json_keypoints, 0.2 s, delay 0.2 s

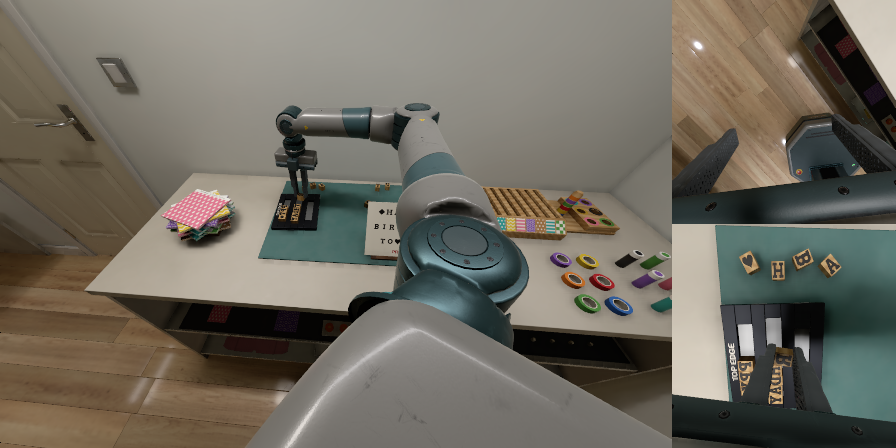R 584 -534 73, 0 0 -100, -91 -41 0, 23. L 580 218 262, 0 0 -100, 0 -100 0, 128. Base. Head -55 46. Camera 102 -67 590, 40 -57 -72, -82 -57 0
{"right": {"points": [583.7, -533.8, 193.3, 603.2, -524.8, 73.3, 563.9, -542.4, 73.3]}, "left": {"points": [579.8, 218.2, 382.5, 579.6, 144.4, 262.4, 579.4, 292.4, 262.6]}, "base": [0.0, 0.0, 0.000], "head": [-0.961, 0.799]}

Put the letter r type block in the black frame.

{"right": {"points": [597.6, -526.2, 185.1, 613.4, -516.4, 65.1, 582.4, -537.1, 65.1]}, "left": {"points": [579.2, 218.1, 382.7, 579.2, 144.1, 262.7, 579.0, 292.1, 262.7]}}
